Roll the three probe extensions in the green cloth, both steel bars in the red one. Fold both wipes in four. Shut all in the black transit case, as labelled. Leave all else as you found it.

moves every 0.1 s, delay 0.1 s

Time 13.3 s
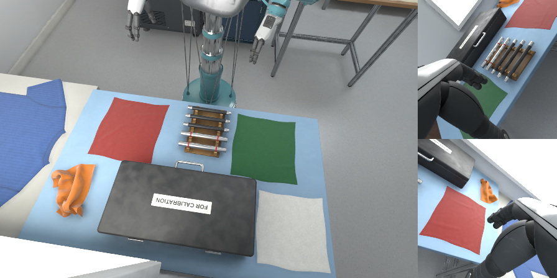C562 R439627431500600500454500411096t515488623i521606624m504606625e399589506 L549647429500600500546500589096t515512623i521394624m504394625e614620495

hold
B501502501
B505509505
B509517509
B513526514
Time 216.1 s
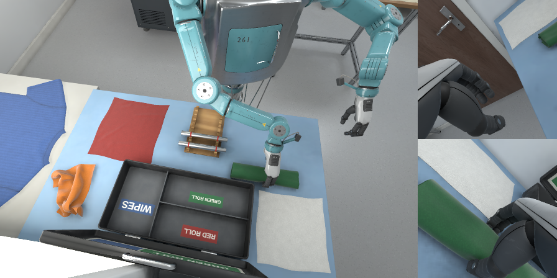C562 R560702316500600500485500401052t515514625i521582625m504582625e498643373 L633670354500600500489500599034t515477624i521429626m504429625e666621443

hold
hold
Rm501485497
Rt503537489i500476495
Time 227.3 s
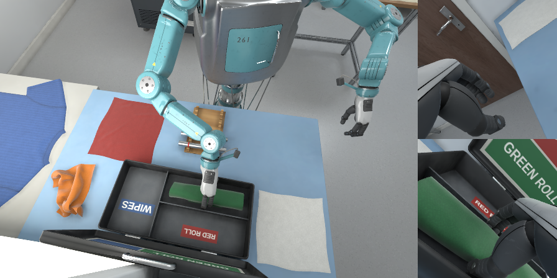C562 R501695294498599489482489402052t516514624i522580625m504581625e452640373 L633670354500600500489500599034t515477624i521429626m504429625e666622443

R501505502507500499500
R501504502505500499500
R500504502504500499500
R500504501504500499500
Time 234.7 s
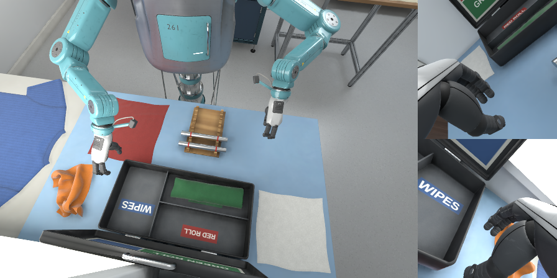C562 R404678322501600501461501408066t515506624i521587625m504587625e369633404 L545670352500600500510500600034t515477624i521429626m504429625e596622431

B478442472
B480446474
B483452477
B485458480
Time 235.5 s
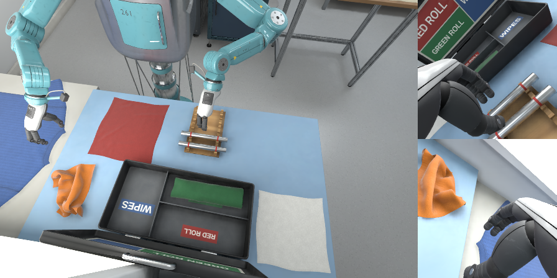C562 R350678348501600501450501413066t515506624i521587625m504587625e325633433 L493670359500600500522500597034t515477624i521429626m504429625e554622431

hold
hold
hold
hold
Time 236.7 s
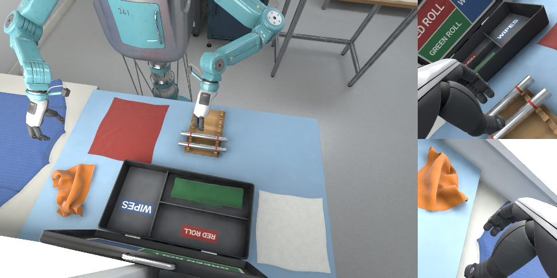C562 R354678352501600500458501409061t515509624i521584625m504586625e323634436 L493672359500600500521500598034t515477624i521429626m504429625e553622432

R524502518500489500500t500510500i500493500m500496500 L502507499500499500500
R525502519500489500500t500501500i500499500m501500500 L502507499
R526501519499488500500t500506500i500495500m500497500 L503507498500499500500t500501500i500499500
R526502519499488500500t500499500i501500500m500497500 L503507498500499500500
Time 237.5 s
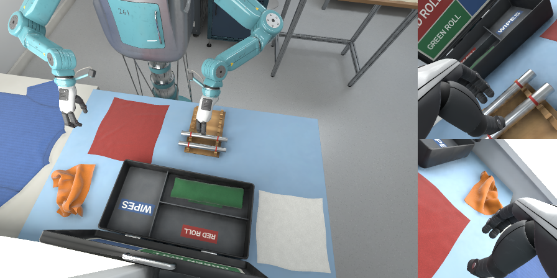C562 R376680368500600499490499400047t515517624i521577625m504581625e322638441 L495678358500600500519500598035t515478624i521428626m504428625e553624432

R526502518499488500500t500507499i500495499 L502507498500499500500
R525502518500488500500t499500500i500499500m500498500 L501507499500499500500
R525503519500488500500t500501500i500498500m500495500 L502508499500499500500
R525505519500488500500t500504500i500497500m500498500 L502508499500499500500
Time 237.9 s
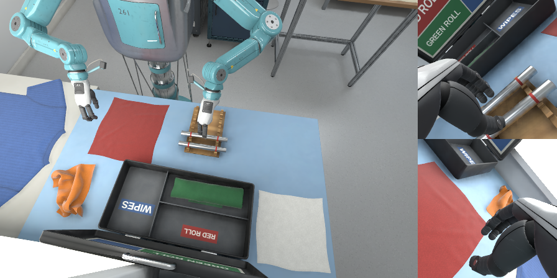C562 R387680376500600498508498400040t515520624i521574625m504576625e323639441 L496681357500600500517500598035t515478624i521428626m504428625e552625433

R525506519500488500500t500501500i500499500m500498500 L501508499
R525507519500488499500t500501500i500499500m500499500 L501507499
R524509519500488500500t500507498i500495499m500496499 L501507500
R523509519500488500500t500501500i500498500m500496500 L501507500
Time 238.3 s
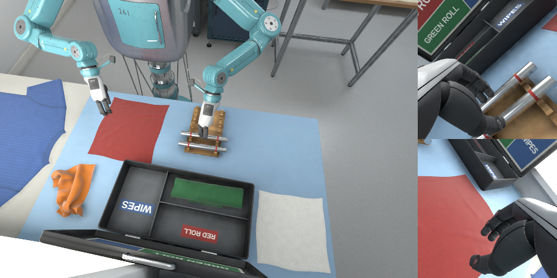C562 R398684384500600497526497404033t515524624i521571625m504573625e325642441 L496684357500600500517500599035t515478624i521428626m504428625e551627433

R523509519500488500500t500505500i500497500m500498500 L501508499
R524509519500488500500t500498501i500501501m500499500 L500508499
R524509519500488500500t500502500i500499500m500499500 L500508500
R524509519500488499500t501510498i500493499m500495499e507504497 L500508500
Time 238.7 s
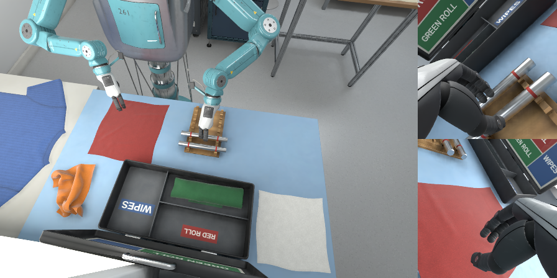C562 R408688392501600497543497410029t515526624i521570625m504571625e329645442 L496688356500600500517500599035t515478624i521428626m504428625e551628433

R523510518501488499500t500501500i500497500m500496500e508503497 L500508500
R521513517501488500500t500503500i500498500m500499500e509505499 L500507500
R519516515500489500500t499496501i500501501m500500501e509507501 L500507500
R513519510t500502500i500498500m500499500e507508503 L500508500
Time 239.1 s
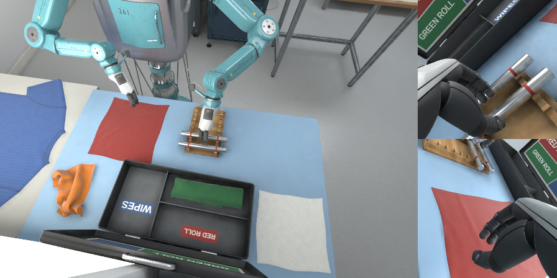C562 R418693400501600498558498419022t515530624i521566625m504568625e332647441 L496691356500600500517500599035t515478624i521428626m504428625e550629433

R506520505500498500500t500497500i500501500 L500508500
R502518502i500501500m500499500 L500508500
R500513500 L500508501
R500509500 L500507500
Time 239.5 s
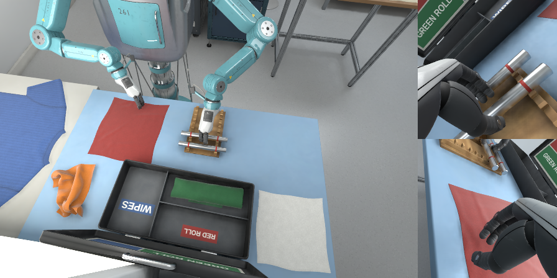C562 R419700401501600498560498420024t515527624i521566625m504567625e334650443 L496694356500600500517500599035t515478624i521428626m504428625e549631433

R500505500 L500506500
R500504500t500500501 L500504500
R500504500 L500504500
hold
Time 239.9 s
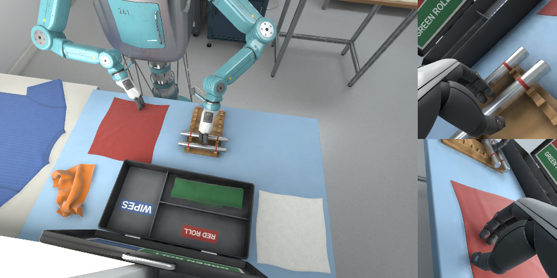C562 R419702401501600498560497420025t515527624i521566625m504566625e334651443 L496696356499600499517501599035t515478624i521428626m504429625e549632434

hold
R500502500
R500502502 Lt500498500i500502500m500501501
R500502504 Lt500496499i500504499m500500501
R500502505t501500500 Lt500490499i500507499m500501500
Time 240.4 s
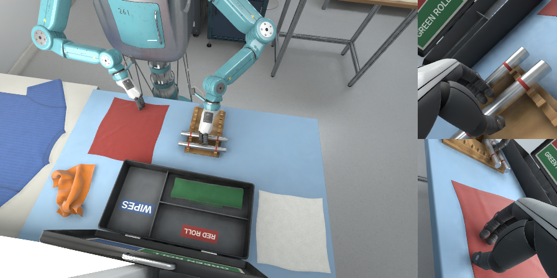C562 R419702402501600498560497420023t514528624i521566625m504566625e334651444 L496696356499600499517501599031t515476624i521430625m504431625e549632434

R500502506 Lt501483496i500511497m500504499
R501502506 Lt501482495i500511497m500505498
R501502507t501498500 Lt502480493i499513496m500507498
R501502508t501497500 Li499513496
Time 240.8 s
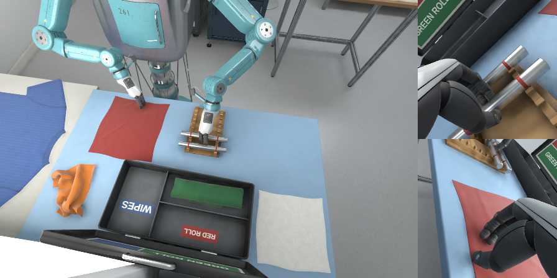C562 R420702404501600498560497420022t515529624i521566625m504566625e334652445 L496696356499600500517500599017t515467623i521436624m504435624e549632434

R500502508 Lt503476490i499517494m500506498
R500501507 Lt503475490i500518494
R500501506t501497501 Lt503473489i500520493m501508498
R500501505t501497501 Li499521493m501509498
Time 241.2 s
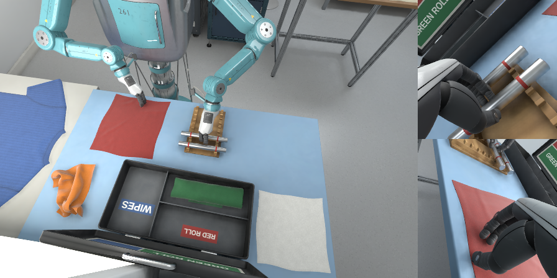C562 R420702407501600498560497420024t515528624i521566625m504566625e334652446 L496696356499600500517500599015t515467623i522437624m504436624e549632433

R500501504
R500502503
R500502502
hold
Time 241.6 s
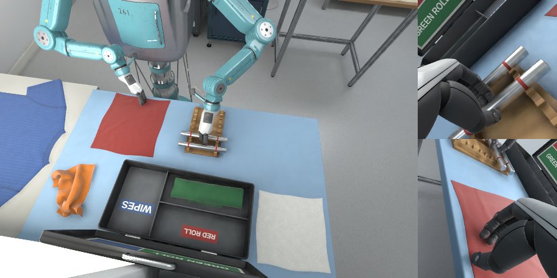C562 R420702408501600498560497420024t515527624i521566625m504566625e334653447 L496696356499600500517500599015t515467623i520437625m504437625e549632433

hold
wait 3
R500499500 L500500500
R500496500 L500498501
R500491500 L500495500
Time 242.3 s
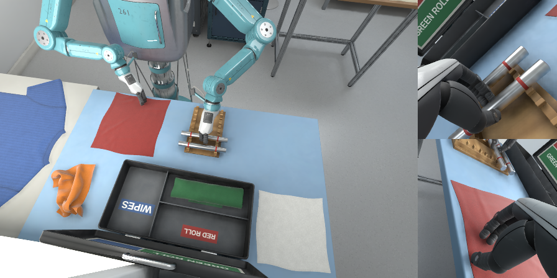C562 R420702408501600498560498420026t516526625i521566625m504566625e334653447 L496696357500600500517500599015t515467623i520437625m504437625e549632433

R500487500t500501500 L500492500
R500488500 L500491499t504470487i500522491m500510496
R500492500 L500497501t503481492i501514495m500506498
Rt499501500 Lt502490496i501510496m500502500
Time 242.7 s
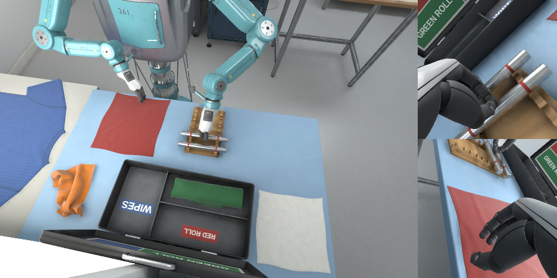C562 R420697408501600498560498420025t516527625i521566625m504566625e334652446 L496693356500600500517500599000t515452619i520445623m505445622e550631433

Lt503490496i500512496m500502500
Lt500511505i500495502m500495503
Lt501501502i500502500m500498502
Lt500510504i501497501m500497502
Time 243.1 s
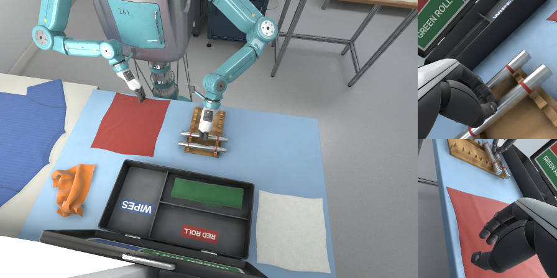C562 R420697408501600498560498420024t515527625i521566625m504566625e334652446 L496693356500600500517500599000t516457622i521444624m504442624e550630433

hold
hold
R498498501 L500498499t500504501i500498501m500499501
R495496502 L500496498t500504500i500497500m500497500
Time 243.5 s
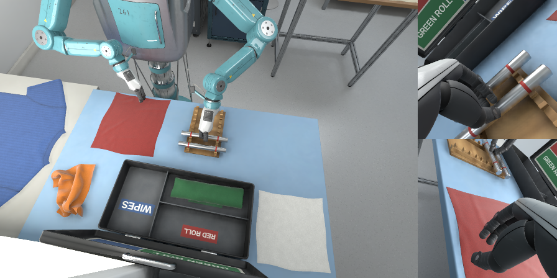C562 R420697409501600498560498420024t515527625i521566625m504566625e333652446 L496693356500600500517500599008t515464624i521441625m504441625e550630433

R492493504 L499494498i500498500m500498500
R489491505 L499492497i500498500m500498500
R485491506 L499491495t500503500i500497500m500497500
R483492506 L499491493t500503500i500497500m500497500
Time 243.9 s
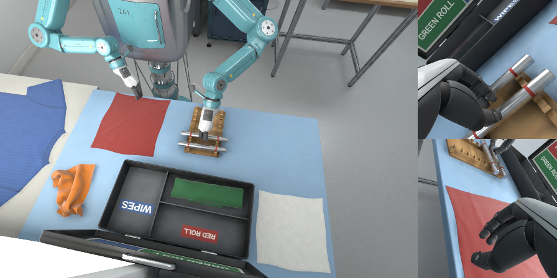C562 R415693411501600498560497420024t515527625i521566625m504566625e329649448 L496689355499600500517500599014t515468624i521439625m504439625e550630432

R481495505 L498493491t500504500i500496500m500496500
R480498504 L498496489
R479499504 L498498487t500503500i500497500m500497500
R478500504 L498499487t500503500i500497500m500497500
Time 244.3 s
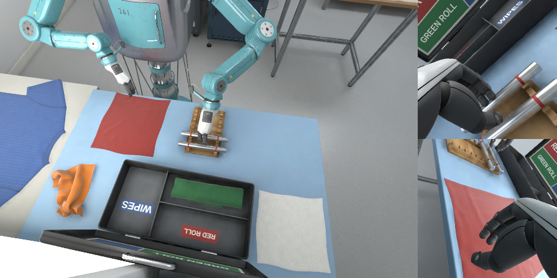C562 R407692413501600498560497420024t515527625i521566625m504566625e321645452 L495687350500600500517500599022t515472624i521434625m504434625e547630429

R479500503 L498500488t500504500i500497500m500497500
R479500503 L498502489m500497500
R479500504 L498504490t500503500i500498500
R479501504 L499507492
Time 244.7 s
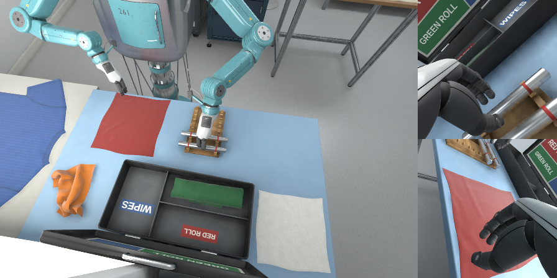C562 R398691414501600498560497420024t515527625i521566625m504566625e313640458 L494688345499600500517500599029t515475624i521431625m504431625e544632426

R479501503 L499510495
R479500503 L500512498
R481500503e486482510 L500513500
R484500503 L500513500
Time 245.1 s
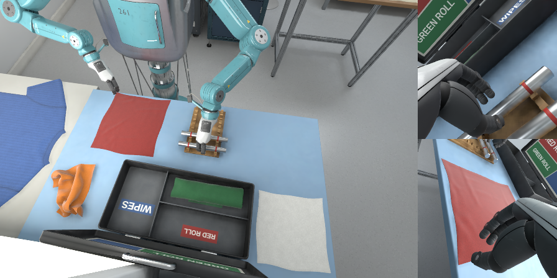C562 R389692416501600498560497420024t515527625i521566625m504566625e307633464 L494693344500600500517500599031t515476624i521431625m504431625e542634426

R487500502 L500511500
R491500501 L500510500
L500507500
R499500500 L500505500
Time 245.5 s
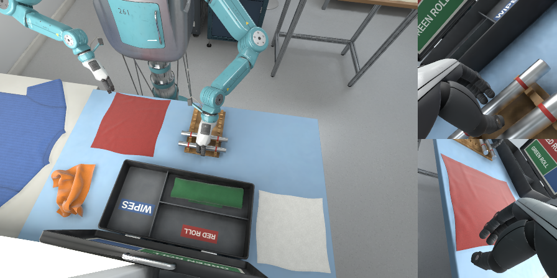C562 R385692416501600498560497420024t515527625i521566625m504566625e304629466 L494697344500600500517500599031t515476624i521431625m504431625e541636426

hold
L500501500
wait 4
L501500499
hold
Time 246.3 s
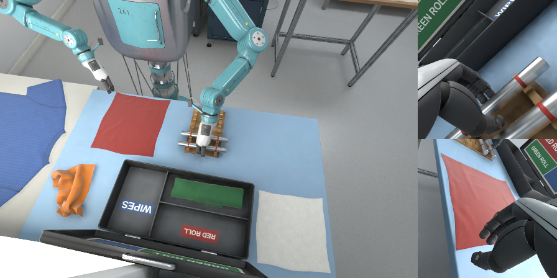C562 R385692416501600498560498420024t515527625i521566625m504566625e304629466 L494698344500600500517500599031t515476624i521431625m504431625e541636426

hold
hold
Lt500495500i500504500m500504500
hold
Lt500495500i500504500m500504500
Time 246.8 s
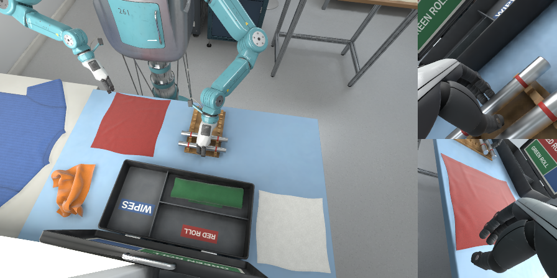C562 R385692416501600498560498420024t515527625i521566625m504566625e304629466 L494698344500600500517500599025t515473624i521433625m504433625e541636426

Lt500496500i500504500m500504500
Lt500496500i500504500m500504500
Lt500501500i500504500m500504500
Lt500500499i499500500m499500500
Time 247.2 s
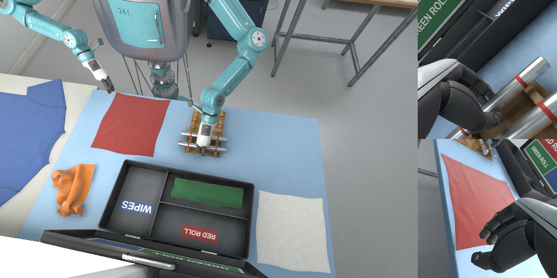C562 R385692416501600498560498420024t515527625i521566625m504566625e304629466 L494698344500600500517500599019t515472624i521437625m504437625e541636426

Lt501487497i499507498m500503499
Lt503474492i499514495m500507497
Lt504467486i499520491m501510495
Lt503470487m501511495
Lt503470486i500521491m500512495
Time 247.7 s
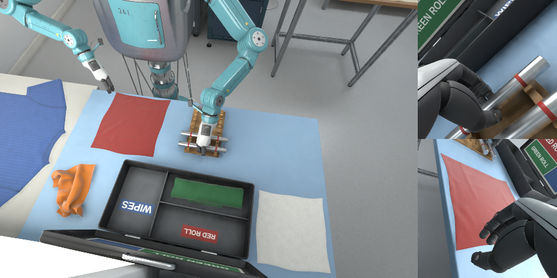C562 R385692416501600498560498420024t515527625i521566625m504566625e304629466 L495698344500600500517500599014t515467624i520438625m504438625e541636426

Lt503470487
hold
hold
hold
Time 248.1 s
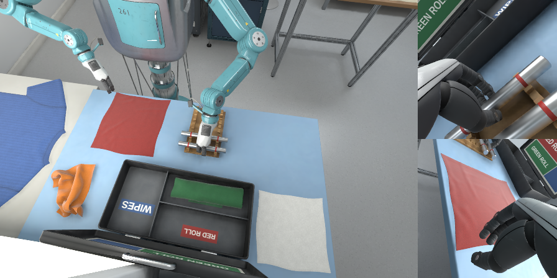C562 R385692416501600498560498420024t515527625i521566625m504566625e304629466 L495698344500600500517500599014t516468624i524439625m504438625e541636426

hold
L500498500
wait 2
L500496500
L500495500
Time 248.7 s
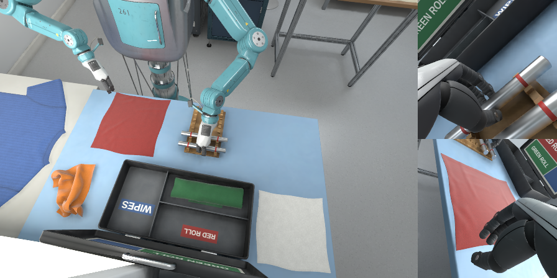C562 R385692416501600498560498420024t515527625i521566625m504566625e304629466 L495698344500600500517500599014t516468624i524439625m503438625e541636426

L499492500
L499490500
L500489500
L500488500
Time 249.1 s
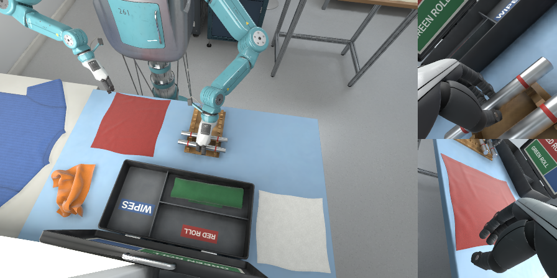C562 R385692416501600498560498420024t515527625i521566625m504566625e304629466 L494695344500600500517500599014t516468624i524439625m503438625e542635426

L500490500
L500493500
hold
hold
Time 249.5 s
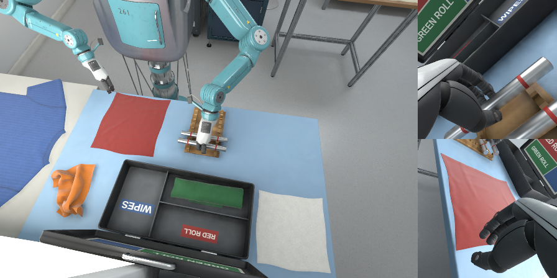C562 R385692416501600498560498420024t515527625i521566625m504566625e304629466 L494693344500600500517500599014t516468624i524439625m503438625e542634426

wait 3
L499499501
hold
L500499500
hold
L500498500
